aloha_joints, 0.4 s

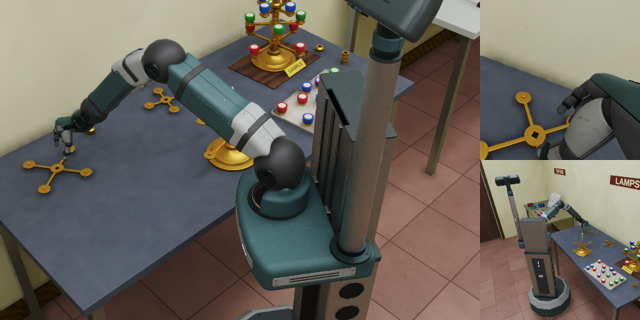R joints 43 56 82 -2 30, 600 -465 85, 33 10 -94, 39 -92 4, 34, tips 15 13 124, 15 80 126, 6 44 74. Torso joints 630. Base. Camera 313 970 1240, -13 -74 -66, -99 17 0
[0.753, 0.984, 1.431, -0.032, 0.525, 0.35, 0.015, 0.013, 0.124, 0.015, 0.080, 0.126, 0.006, 0.044, 0.074, 0.630, 0.000, 0.000, 0.000]

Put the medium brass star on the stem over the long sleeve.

[0.746, 1.092, 1.328, -0.045, 0.594, 0.36, 0.015, 0.012, 0.125, 0.015, 0.081, 0.126, 0.006, 0.044, 0.074, 0.631, 0.000, 0.000, 0.000]
